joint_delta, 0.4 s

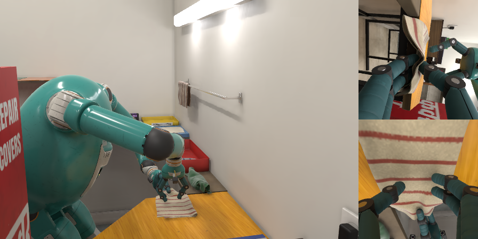R joints 89 48 -81 113 -105 68 76, 396 -38 735, -5 20 -98, -99 -16 2, 40, tips 0 -29 146, 12 28 147, -12 28 146. L joints 37 61 -67 109 -138 -20 -3, 377 67 710, 43 -89 -17, 9 -15 98, 0, tips 0 7 147, 12 -6 149, -12 -6 148. Torso joints 410. Base. Camera 410 -1317 1276, 1 98 -18, 100 -1 0

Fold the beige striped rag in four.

R499504501505497498501501t500500500i500500500m500500500 L500501500501500500500500t500478488i500517491m500516492 B500500500
